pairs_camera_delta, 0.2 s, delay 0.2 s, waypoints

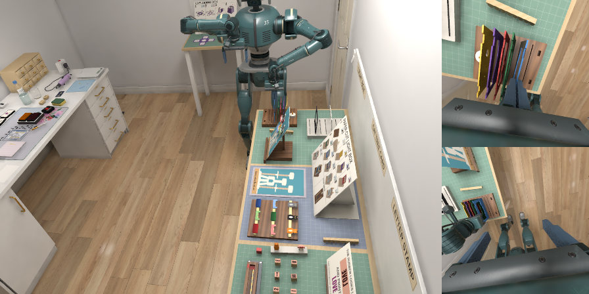R 86 -492 1906, 13 75 65, -98 -1 22, 110. L 327 -289 2042, 13 79 60, -98 -1 22, 2. Base. Camera 1283, -13 -75 -65

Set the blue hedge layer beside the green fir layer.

R: position x=+0 y=+0 z=+0 | L: position x=+1 y=+14 z=+2 rotation rx=+2.5 ry=-0.1 rz=-0.4 grip=+1 | base forward=+0 left=+0 turn_left=+0.0
